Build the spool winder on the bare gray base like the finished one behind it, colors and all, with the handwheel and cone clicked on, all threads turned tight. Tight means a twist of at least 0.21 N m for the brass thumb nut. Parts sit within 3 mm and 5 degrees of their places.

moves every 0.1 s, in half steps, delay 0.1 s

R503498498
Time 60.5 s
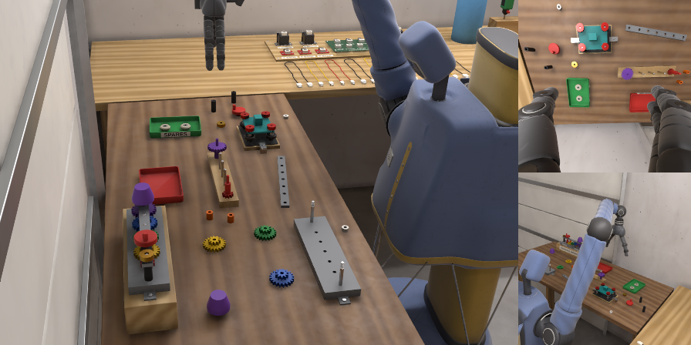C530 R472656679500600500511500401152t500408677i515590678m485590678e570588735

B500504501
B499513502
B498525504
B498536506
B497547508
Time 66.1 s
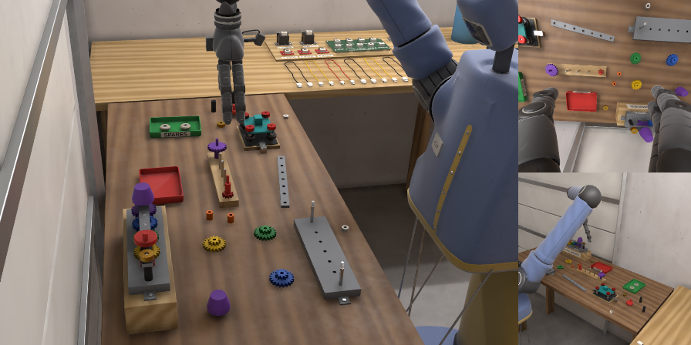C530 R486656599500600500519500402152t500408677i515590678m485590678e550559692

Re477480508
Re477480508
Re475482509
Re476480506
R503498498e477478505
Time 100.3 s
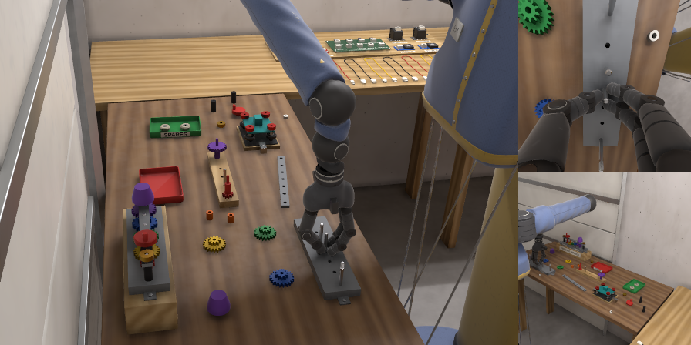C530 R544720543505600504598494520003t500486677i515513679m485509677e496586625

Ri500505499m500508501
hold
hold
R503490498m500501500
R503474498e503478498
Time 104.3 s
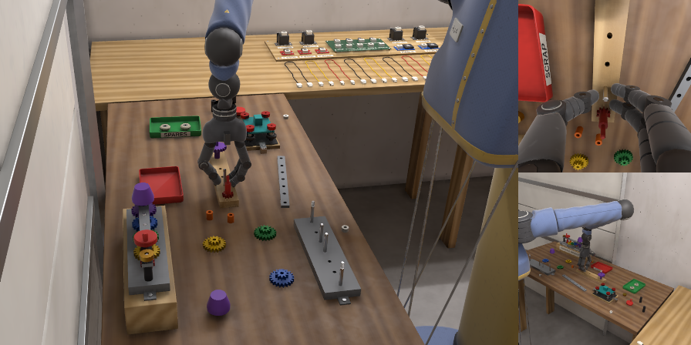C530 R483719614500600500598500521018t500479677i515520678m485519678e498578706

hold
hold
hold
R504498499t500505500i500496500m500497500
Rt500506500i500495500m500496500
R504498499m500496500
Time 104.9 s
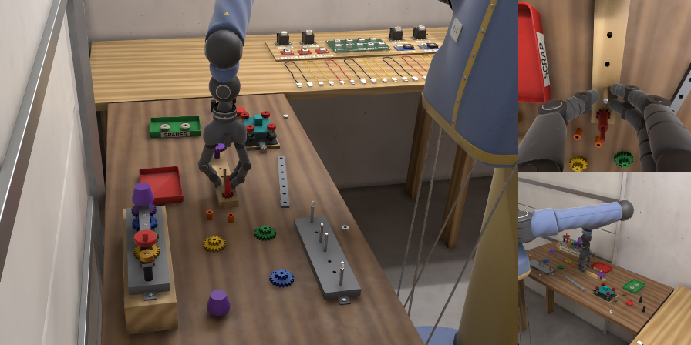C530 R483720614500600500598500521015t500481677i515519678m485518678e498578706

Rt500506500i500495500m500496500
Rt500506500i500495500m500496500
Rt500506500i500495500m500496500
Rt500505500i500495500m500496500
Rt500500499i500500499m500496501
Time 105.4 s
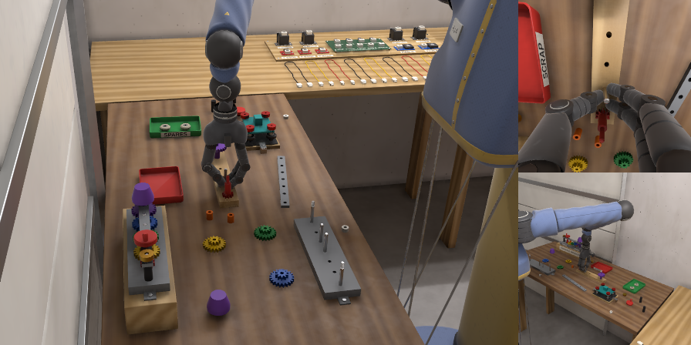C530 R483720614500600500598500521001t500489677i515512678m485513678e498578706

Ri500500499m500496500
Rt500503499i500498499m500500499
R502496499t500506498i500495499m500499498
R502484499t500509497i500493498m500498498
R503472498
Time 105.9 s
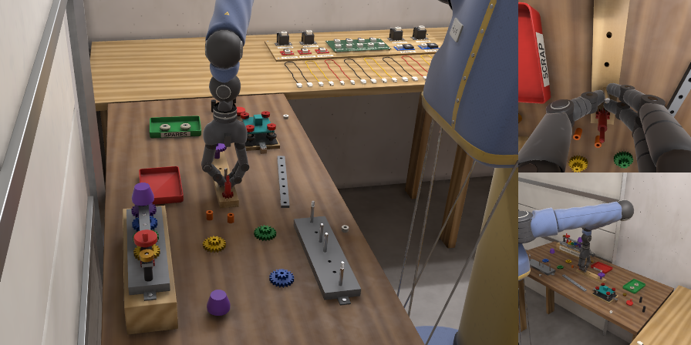C530 R483720614500600500598500521000t500490677i515513678m485509677e498578706

R503462498t500506498
R503456498m500499500
R504438495e508466505
R508424487i500492497e509454503
R528424465e503458483
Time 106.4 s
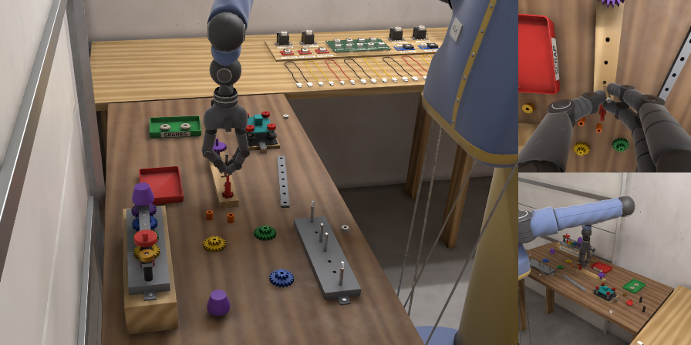C530 R483707614499600500598500521000t500492677i515513678m485508676e500572708

R545438442502500499500e494466458
R558460424502500496500e486480435
R563482418e482494425
R567494416e482504421
R567496416502500499500e482504418
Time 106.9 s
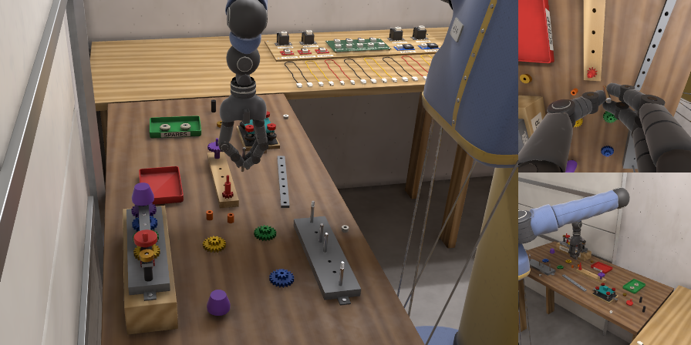C530 R495696599501600501598499521000t500492677i515513678m485508676e498563695

R568498415e484508413
R568496415501500497500e489506409
R568496415
R566496414502500499500
R567496416502500499500
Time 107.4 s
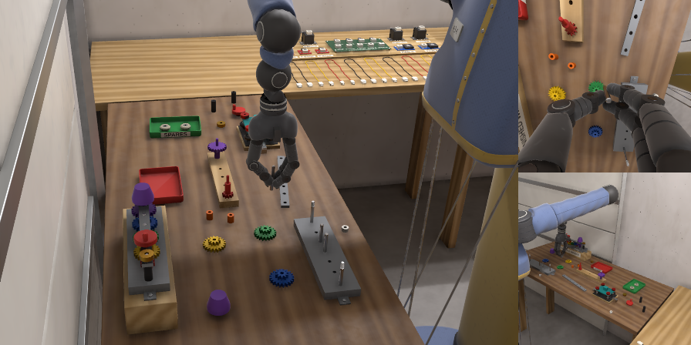C530 R515696574502600503598497521000t500492677i515513678m485508676e494564670

R567496416501500497500
R568496415e504508411
R568496415e510506405
R567494413502500499500e513508403
R565498417e515514406
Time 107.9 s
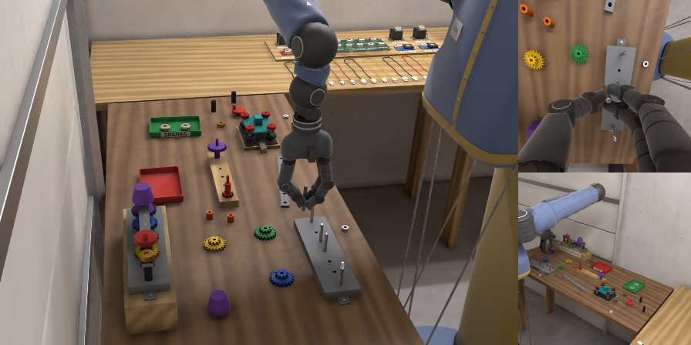C530 R533695551503600504598496520000t500492677i515513678m485508676e495565643

R560506423e516518415
R554516433499500498500e516526425
R537530454e509532448
R521542477
R507544493
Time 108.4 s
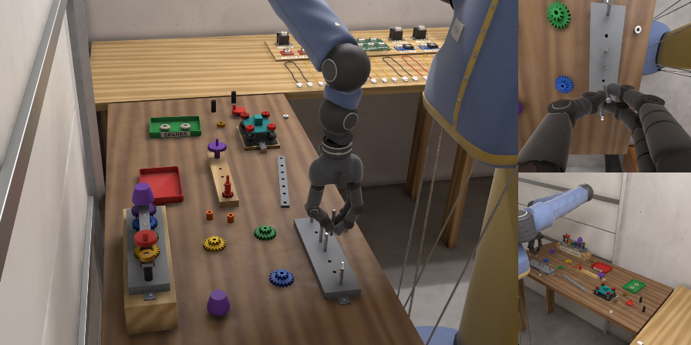C530 R546700534505600505598494520000t500492677i515513678m485508676e500570621

R502538499
R503536501
R503536501
R503534501
R502526499
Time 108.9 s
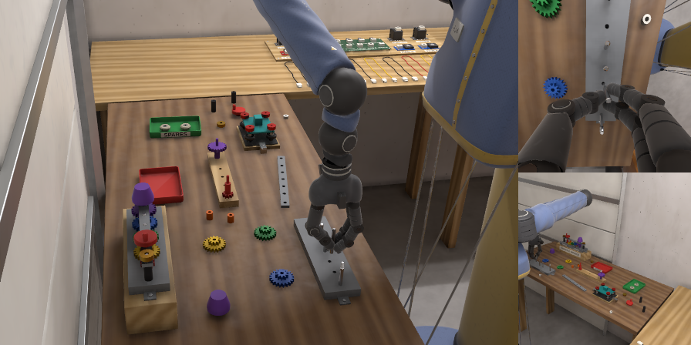C530 R546711534505600504598494520000t500492677i515513678m485508676e499579618

R502514499
hold
hold
hold
hold
R499502498503500498500
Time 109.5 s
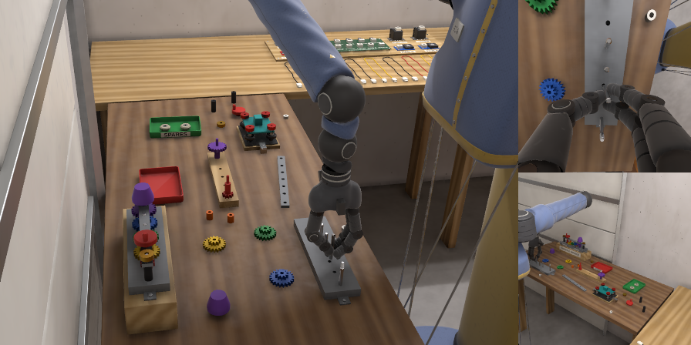C530 R546714534505600504598494520000t500492677i515513678m485508676e499582617

R496506498506500494500
hold
R502500499502500499500
hold
R502498499
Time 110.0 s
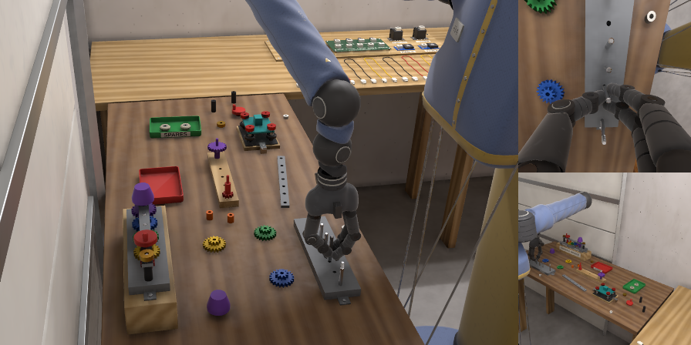C530 R546715533508599507598491520000t500492677i515513678m485508676e499583617

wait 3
R502500499
R502504499
R503506498t500504499i500491497
R503506498
R503504501
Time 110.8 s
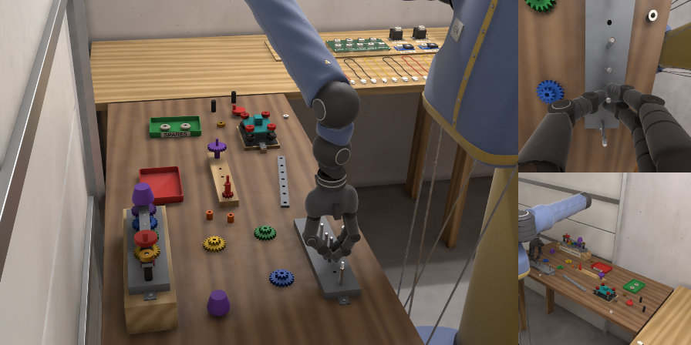C530 R546716533508599507598491520000t500492677i515512678m485508676e499584616

R503502501
hold
hold
R502504499
R502510499
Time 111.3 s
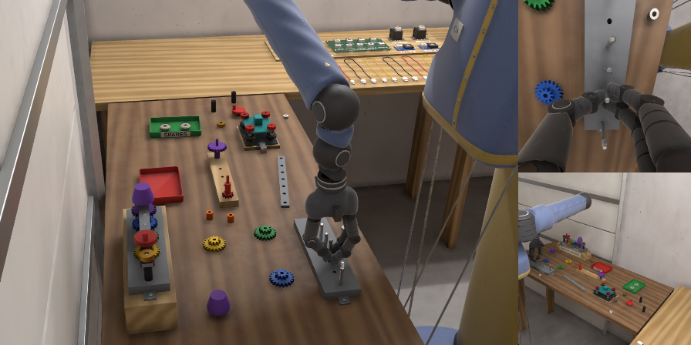C530 R546717533508599507598491520000t500491677i515512679m485507676e499584616

R502512499
R502510499e501500497
Re502502496
hold
hold
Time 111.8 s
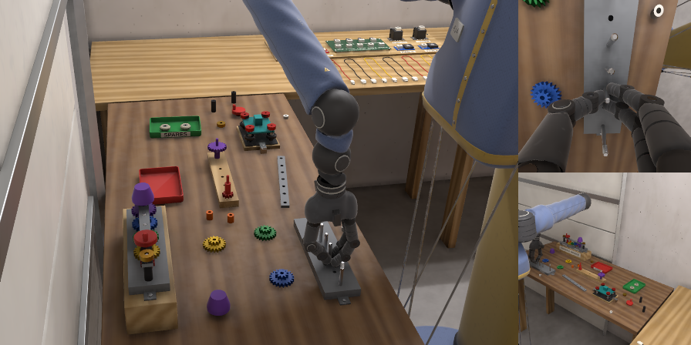C530 R546720533507599507598491520000t500491677i515512679m485507676e499585615

hold
Rt500504498i500494498
Rt500501499i500498499
Rt500499500i500501500m500501500
Rt500498500i500502500m500503500
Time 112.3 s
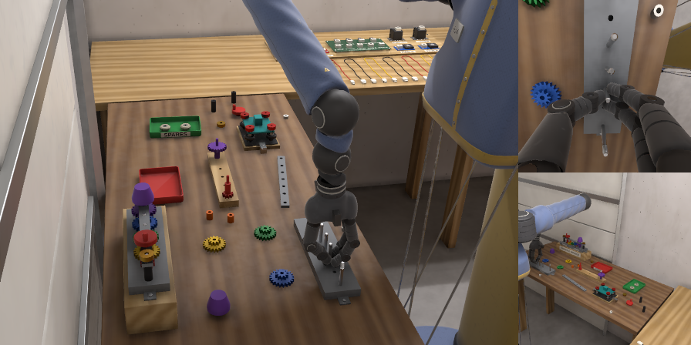C530 R546720533507599507598491520000t500491677i515513679m485507676e499586615

Rt500496500i500503500m500504500
Rt500495500i500504499m500505500
Rt500488500i500507499m500509501
Rt500488500i500504500m500507502
Rt500489500i500501500
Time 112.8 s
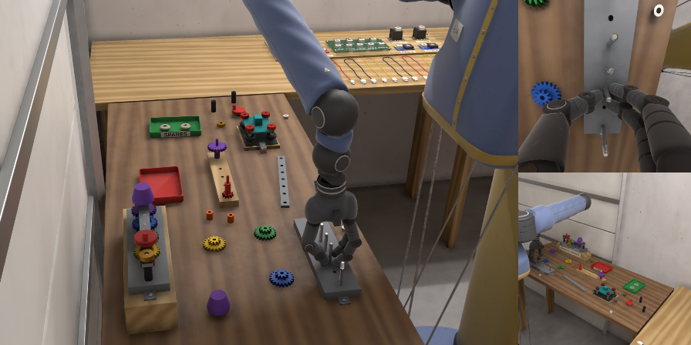C530 R546720533507599507598491520011t500483677i515519678m485515677e499586615

Rt500493500m500502501
R502496499m500501500
R502482499
R502462499t500502500
R504444499t500504500
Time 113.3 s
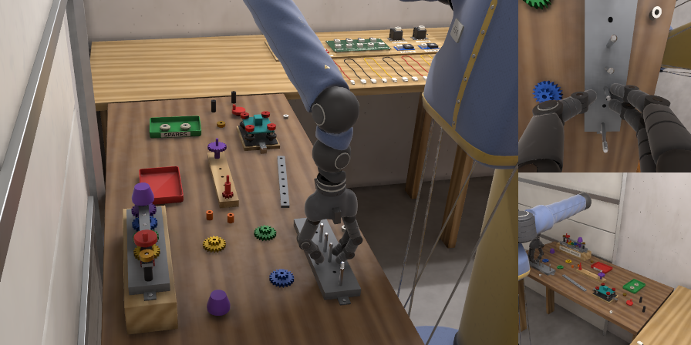C530 R545718533508599507598491520021t500475676i515519678m485518678e499585616

R504434499t500505500
R502444499
R503460498
R502482499
hold
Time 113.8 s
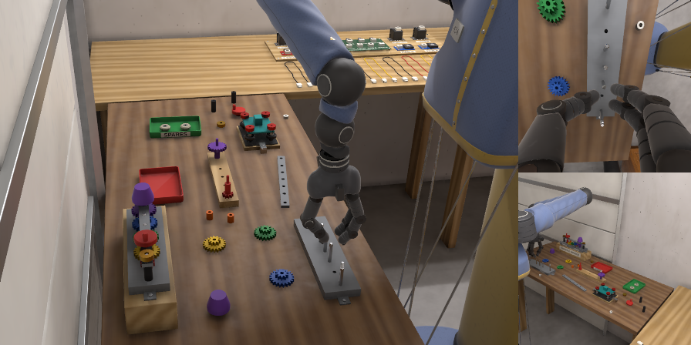C530 R546704533507600507598491520016t500480676i515519678m485518678e499576618

R502498499
hold
hold
hold
R490494511t500491500i500508500m500509500e497488514
R477490527t500484500i500516500m500516500e492484532
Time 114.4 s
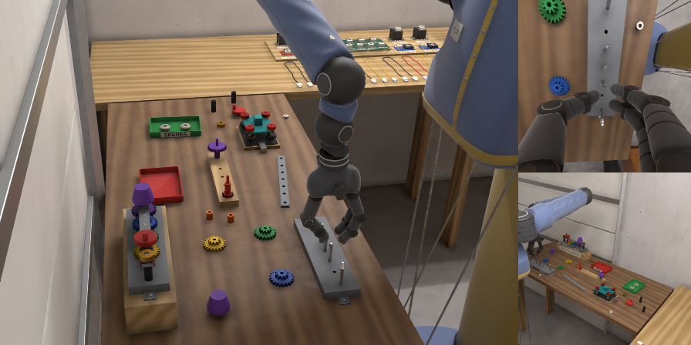C530 R546704534508599507598491520017t500480676i515519678m485518678e499575618

R458488549498500501500m500515500
R442492569498500504500
R427492586498500504500
R421492592
R419494596497500502500e487484619
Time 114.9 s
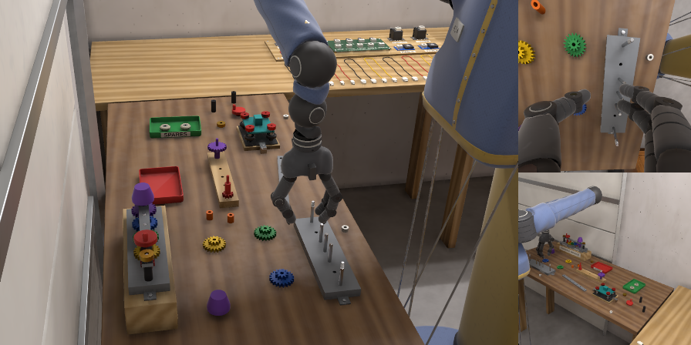C530 R530702551505600505598494520048t500464676i515535678m485534678e495571637

R418494594498500504500
R418494594498500504500
R418494594
R418494594499500503500e506490608
R420494593499500506500e511490601
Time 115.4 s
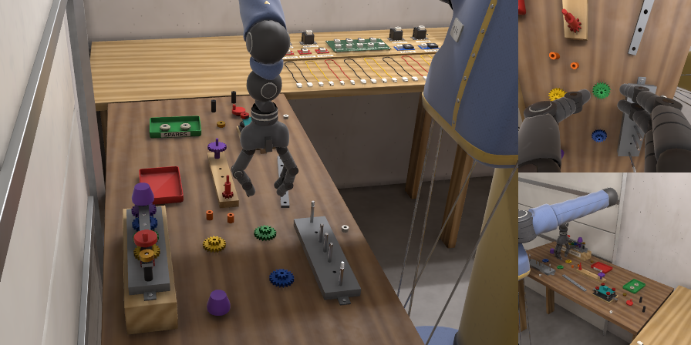C530 R507701577504600502598496521048t500464676i515535678m485534678e493568669

R424494588e513490597
R431494581499500503500e514496584
R441496567499500503500e513500568
R455500551499500503500e511504553
R474510529e504510528
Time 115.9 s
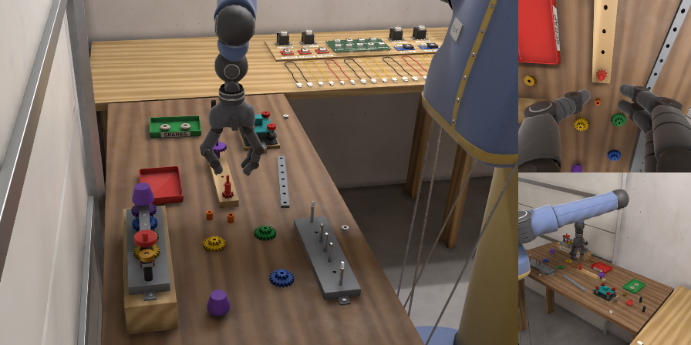C530 R487701599501600501598499521048t500464676i515535678m485534678e497565693

R489518512e499516513
R498514501e498512504
hold
hold
R503496501
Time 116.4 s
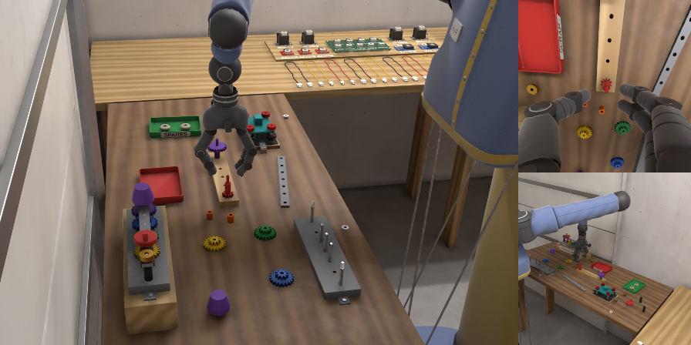C530 R484704602500600500598499521048t500464676i515535678m485534678e497567697

hold
hold
R501516497t500504500i500495500m500496500
R501534497t500505500i500494500m500495500
R502540499
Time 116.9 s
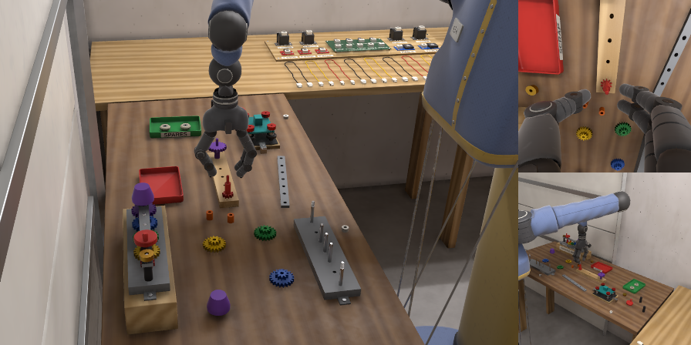C530 R484706602500600501598499521045t500466676i515533678m485533678e497568696

R502536499t500505500i500494500m500495500
R503530498t500504500i500494500m500495500
R503526498t500504500i500494500m500495500
R503518498t500504500i500494500m500495500
R502512499t500504500i500494500m500495500
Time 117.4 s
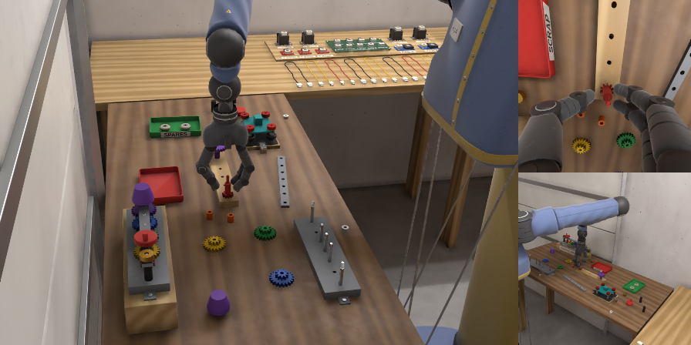C530 R484716602501600501598499521030t500473676i515524678m485525678e495575695

Rt500504500i500494500m500495500
Rt500504500i500494500m500495500
Rt500504500i500494500m500495500
Rt500504500i500494499m500495500
Rt500504500i500494499m500495500
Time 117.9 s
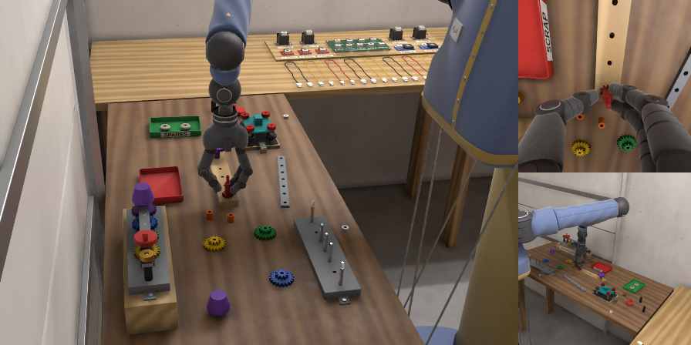C530 R484717602500600501598500521017t500478676i515516678m485519678e495576695

Rt500504500i500494500m500495500
Rt500504500m500495500
Rt500504500i500496500m500495500
Rt500504500i500496500m500495500
Rt500501499i500498499m500499499
Rt500504498i500496498m500497498
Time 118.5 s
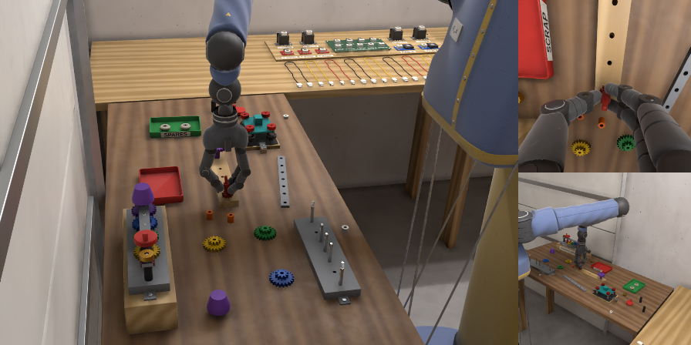C530 R484717602500600501598500521004t500484677i515509679m485512679e495576695

Rt500507497i500494497m500495497
R503496498i500495498
R503486498m500494498e501490502
R503472498m500493498e503482505
R503464498e504480507
